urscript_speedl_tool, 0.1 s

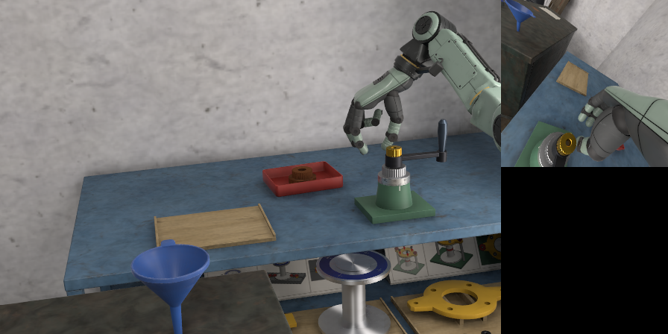R 243 437 1416, 0 100 -1, -100 0 8, 29, tips 16 35 147, 31 83 150, 8 83 149, -13 48 80. Camera 584, -2 32 95, 100 6 0

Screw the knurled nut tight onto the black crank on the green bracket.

speedl(in_tool([0.022, -0.079, 0.002, 0.00, 0.00, 0.00]), a=5)
rq_move(182)
set_thumb([0.018, -0.015, -0.001])
set_index([0.000, 0.000, 0.000])
set_middle([0.000, 0.000, 0.000])
set_ring([0.000, 0.000, 0.000])
